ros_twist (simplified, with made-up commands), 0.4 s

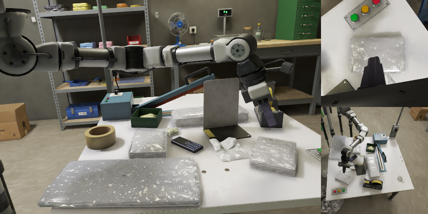R 770 -444 112, 21 -34 -92, -84 -54 1, 0. Camera 161 -727 375, 58 75 -32, 78 -62 -6

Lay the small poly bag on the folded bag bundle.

twist: {linear: {x: -0.034, y: 0.081, z: -0.021}, angular: {x: 0.07, y: 0.11, z: 0.58}}
gripper: {position: 0.042}
